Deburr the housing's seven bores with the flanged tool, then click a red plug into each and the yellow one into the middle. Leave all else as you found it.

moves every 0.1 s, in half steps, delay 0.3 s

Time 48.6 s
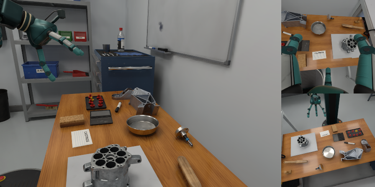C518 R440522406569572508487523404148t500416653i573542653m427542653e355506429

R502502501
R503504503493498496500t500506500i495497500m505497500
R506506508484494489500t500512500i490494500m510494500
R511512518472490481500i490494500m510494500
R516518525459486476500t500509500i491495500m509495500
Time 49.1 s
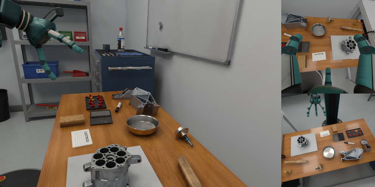C518 R440521406570571508487524404148t500416653i573542653m427542653e354506429

R519522528448480470500t500506500i491495500m509495500
R521522529442476469500t500505500i491495500m509495500
R523522529442472471500t500505500i491495500m509495500
R523524529442470471500t500507500i491495500m509495500
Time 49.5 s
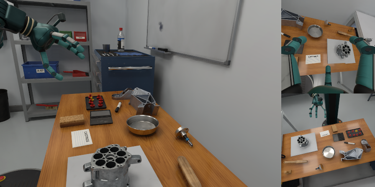C518 R443523409578563500496506400127t500428653i562536653m438536653e351507434

R521522527441468473500t500508500i490494500m510494500
R521522527441468473500t500508500i490494500m510494500
R521520527441466474500t500508500i490494500m510494500
R520522525442464477500t500508500i490494500m510494500
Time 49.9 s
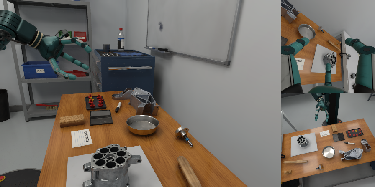C518 R448527415590542495511464407106t500435653i552530653m448530653e345508440

R521520523443462479500t500508500i490494500m510494500
R522518523443460481500t500508500i489494500m511494500
R522518523443458481500t500511500i495497500m505497500
R522518523444458484500t500512500i495497500m505497500
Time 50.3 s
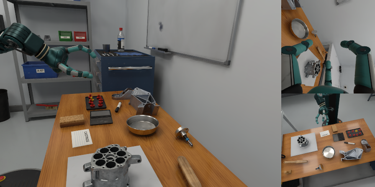C518 R452532420597524504521427435081t500445653i540523653m460523653e344509442

R521518523446458486500t500512500
R521516523446456486500t500503499i494496498m506496498
R521516521446456486500t500512496i482490493m518490493
R523516521445454488500t500502500i499499500m501499500
